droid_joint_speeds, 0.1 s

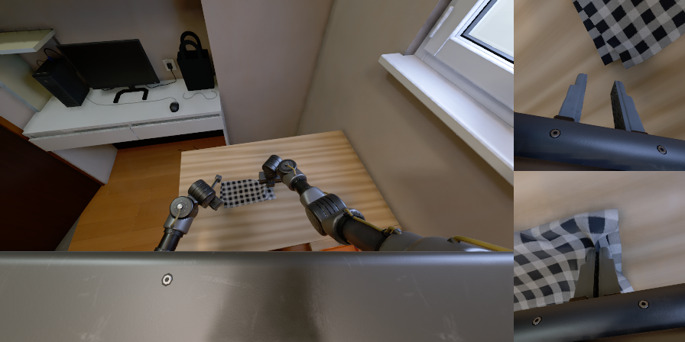R joints 30 -5 -27 47 -27 -70 48, 541 -63 22, 6 3 -100, 8 -100 -2, 2. L joints -1 7 -13 102 -26 -85 1, 427 201 82, 24 2 -97, -62 -76 -17, 30. Torso joints 944. Base. Head 0 58. Camera 119 0 845, 53 0 -85, 0 -100 0

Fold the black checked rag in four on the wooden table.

[0.03, 0.00, -0.05, -0.10, 0.07, 0.12, -0.03, 0.96, 0.00, 0.00, 0.00, 0.01, 0.00, 0.00, 0.00, 0.73, 0.000, 0.000, 0.000, 0.00, 0.00, 0.00]
